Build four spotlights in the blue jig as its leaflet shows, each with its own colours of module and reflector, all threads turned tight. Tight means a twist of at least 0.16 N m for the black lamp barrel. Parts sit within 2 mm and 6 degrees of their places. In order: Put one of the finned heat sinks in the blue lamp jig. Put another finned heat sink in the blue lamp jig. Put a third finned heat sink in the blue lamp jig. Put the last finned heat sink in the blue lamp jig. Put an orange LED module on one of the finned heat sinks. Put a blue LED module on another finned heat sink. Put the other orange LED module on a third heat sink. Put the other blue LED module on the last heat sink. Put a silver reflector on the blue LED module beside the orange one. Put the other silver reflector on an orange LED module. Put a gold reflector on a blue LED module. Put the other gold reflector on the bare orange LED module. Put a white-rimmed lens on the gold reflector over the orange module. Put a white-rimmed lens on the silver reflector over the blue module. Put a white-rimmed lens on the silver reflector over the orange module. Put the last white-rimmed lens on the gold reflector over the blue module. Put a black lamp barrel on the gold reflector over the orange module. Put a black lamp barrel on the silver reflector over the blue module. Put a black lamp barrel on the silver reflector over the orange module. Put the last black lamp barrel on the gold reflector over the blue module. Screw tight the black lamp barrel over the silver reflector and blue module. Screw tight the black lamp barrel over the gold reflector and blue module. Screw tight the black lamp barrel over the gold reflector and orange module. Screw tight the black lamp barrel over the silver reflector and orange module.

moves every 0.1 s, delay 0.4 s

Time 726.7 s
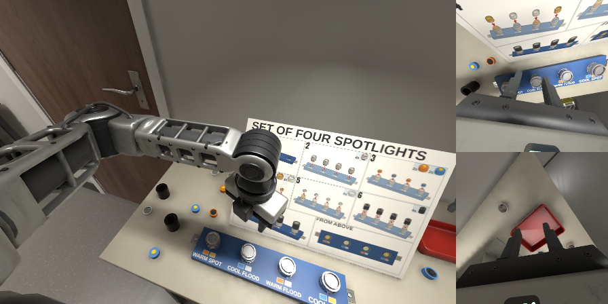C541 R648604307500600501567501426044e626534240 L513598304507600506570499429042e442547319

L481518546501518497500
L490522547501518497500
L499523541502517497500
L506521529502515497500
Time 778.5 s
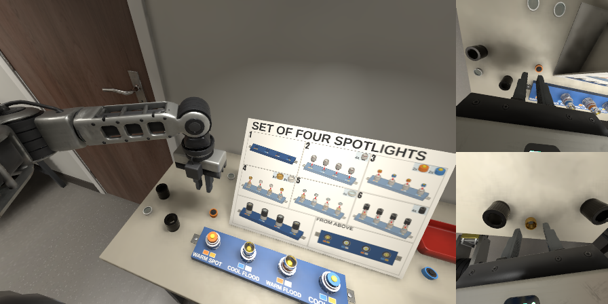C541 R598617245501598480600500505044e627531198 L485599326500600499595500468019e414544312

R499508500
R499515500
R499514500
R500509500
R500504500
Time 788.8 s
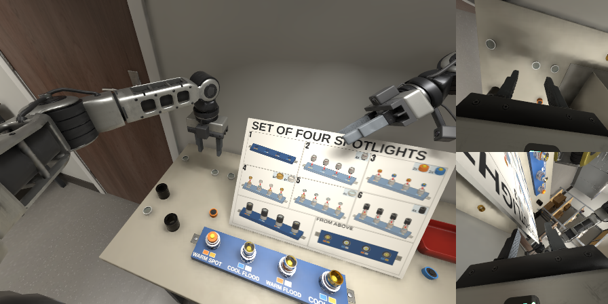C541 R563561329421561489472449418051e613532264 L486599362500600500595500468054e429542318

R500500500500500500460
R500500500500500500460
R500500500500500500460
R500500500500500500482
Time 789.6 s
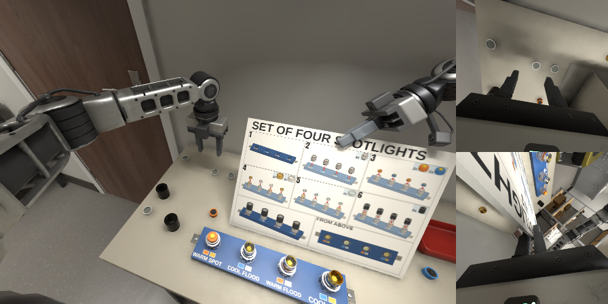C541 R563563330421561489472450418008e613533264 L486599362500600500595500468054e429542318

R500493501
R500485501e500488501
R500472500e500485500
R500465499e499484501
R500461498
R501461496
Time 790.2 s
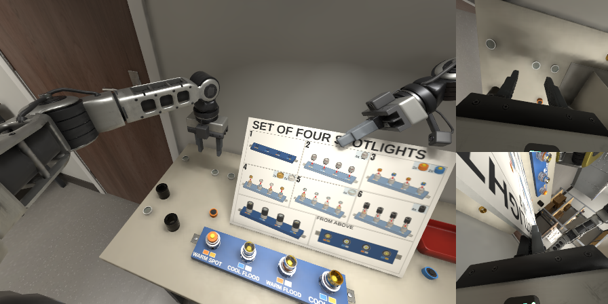C541 R563563330422561489472450418003e612532264 L486599362500600500595500468054e429542318

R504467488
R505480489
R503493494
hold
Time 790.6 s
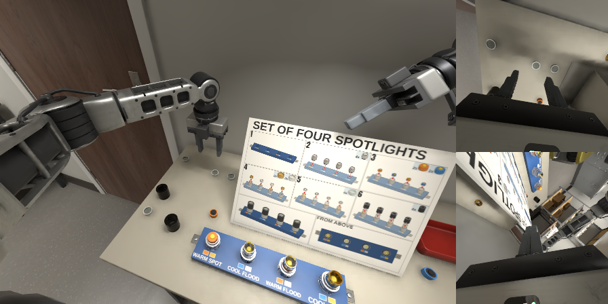C541 R563549330422561489472450418000e612526264 L486599362500600500595500468054e429542318

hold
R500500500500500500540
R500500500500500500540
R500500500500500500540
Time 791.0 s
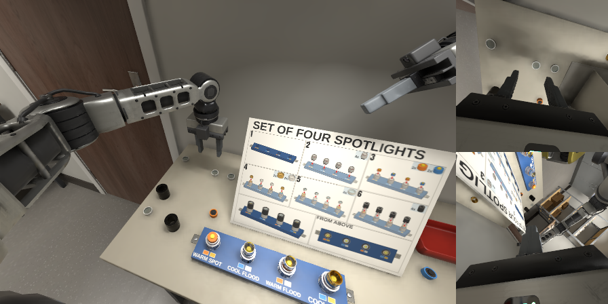C541 R564540326422561489472450418000e614522262 L486599362500600500595500468054e429542318

R500500500500500500534
hold
hold
R500501501500500499500
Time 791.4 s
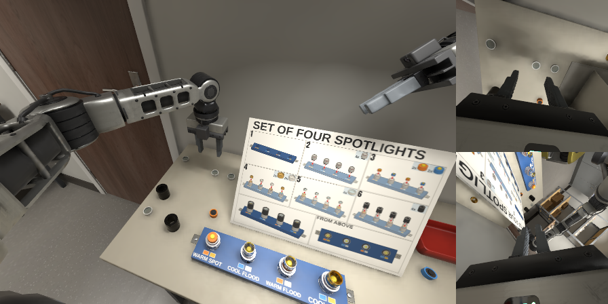C541 R564540326421561489472450418031e614522262 L486599362500600500595500468054e429542318

R500506504499498496500
R499511507497496493500
R498516509496494491500
R499519509497494490500
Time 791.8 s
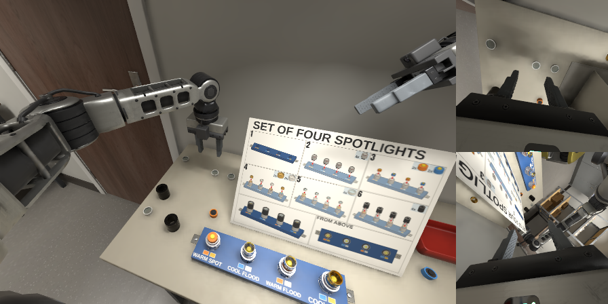C541 R564540326422561489472450418065e614522262 L486599362500600500595500468054e429542318

R499523507498495491500
R499527505498497493500
R499532501499498496500
R499533497
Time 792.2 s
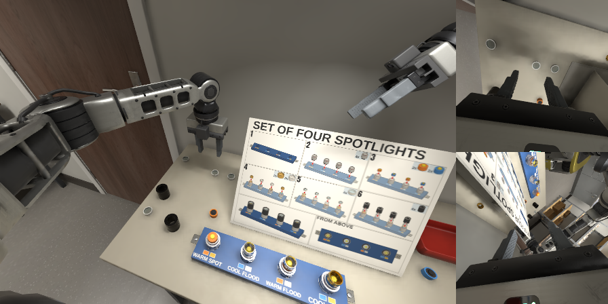C541 R564545329429568482472449419065e609521267 L486599362500600500595500468054e429542318

R499529495
R499523496500500500482
R499516498
R500509499
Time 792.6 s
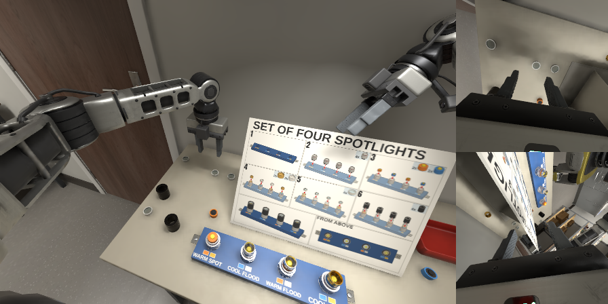C541 R563557330436574477471450418065e605524272 L486599362500600500595500468054e429542318

R500504500
hold
hold
R500500500500500500460
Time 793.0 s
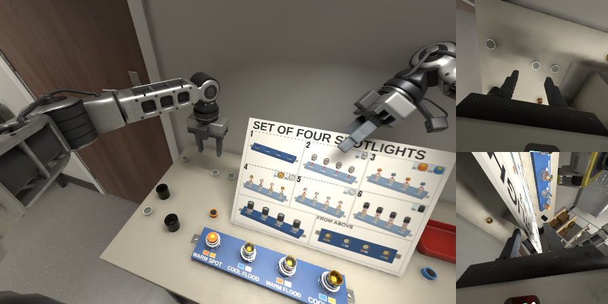C541 R563566329436574477471450418047e607529270 L486599362500600500595500468054e429542318

R500500500500500500460
R500500500500500500468
hold
hold
hold
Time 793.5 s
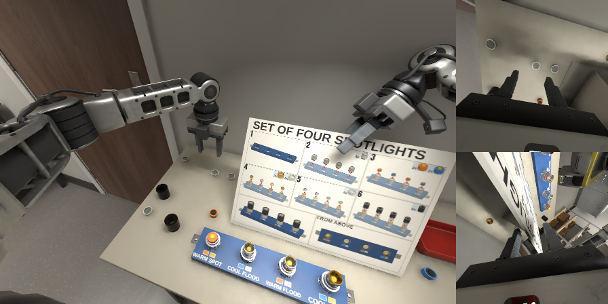C541 R563567329436574477471450418032e607529270 L486599362500600500595500468054e429542318

R500498500
R500496499
R499494498
R499493498
hold
R500497500
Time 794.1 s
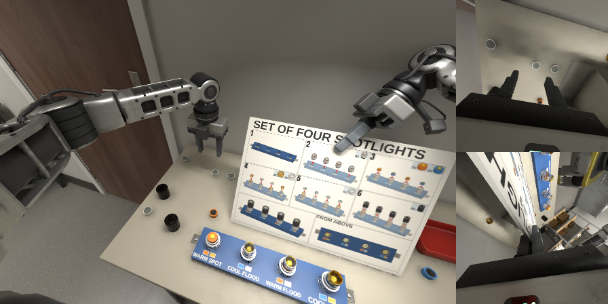C541 R563567329436573477472450418003e607529270 L486599362500600500595500468054e429542318

hold
hold
R503499494 L507502501502504499490
R507498488 L515505502504509498500
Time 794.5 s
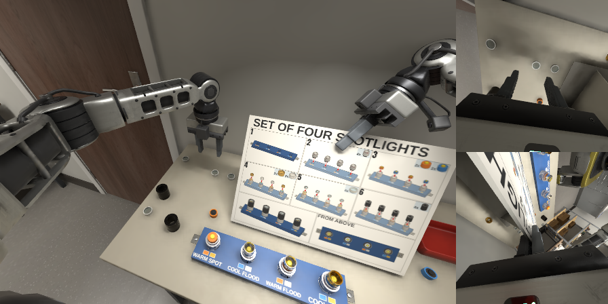C541 R563565329437574478471450418003e608528269 L486599362500600500595500468054e429542318

R512499481499501501500 L522507502505513498500
R514500478 L525508503506516497500
R512502480 L528509504507517496500
R509503485 L529509504507517496500
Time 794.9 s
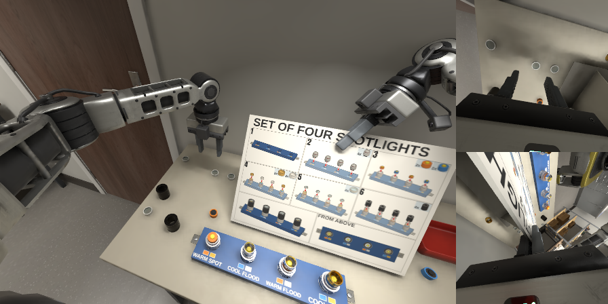C541 R563564328437574478471450418003e608528269 L487600362501600501594500466044e430542318

R504504492e505499493 L529509503506516495500
R502504498 L529508503506516495500
L529508502506517494500
L530509501505517494500
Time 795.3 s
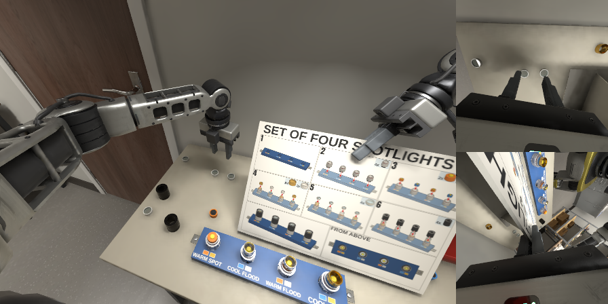C541 R568565320436573478471450419003e615529261 L498603363506599508584500446044e434545319

L531508500505517494500
L531507499505516494500
L532507497504516493500
L534507495504517493500
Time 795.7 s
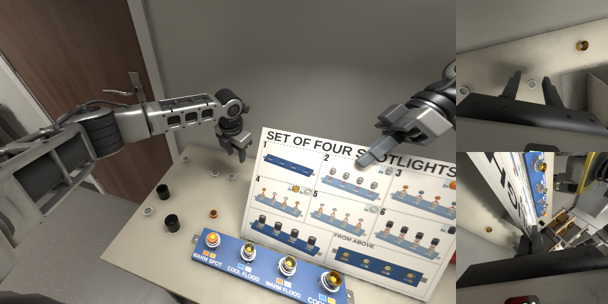C541 R569567318436573478471450419003e616529259 L510607365516598514568500427044e440548319

L536507493503517493500
L537507490503516493500e521506498
L536507490502514493500
L532508493502512495500
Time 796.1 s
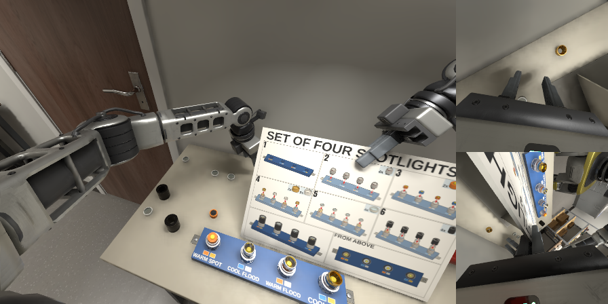C541 R569567318436573478471450419003e616529259 L524611364528595515548499413044e447552318

L524510497501507497500
L516510501500503498500
L507506502500501499500
L502502501
